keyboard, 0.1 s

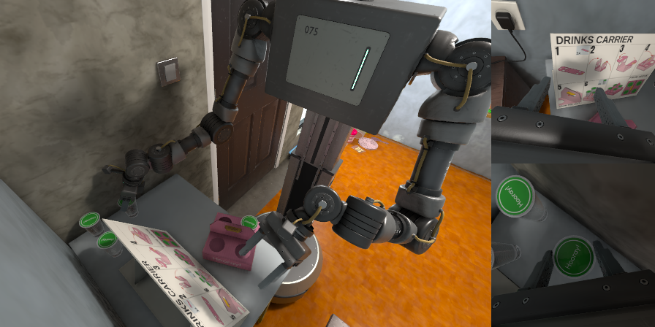R -418 730 537, -42 91 -7, -18 -1 98, 64. L 50 517 212, -64 67 -38, -51 0 86, 72. Base. Camera 1581, 4 69 73, 100 -6 0

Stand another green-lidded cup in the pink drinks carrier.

R> d2 r6 s1 q1 x2
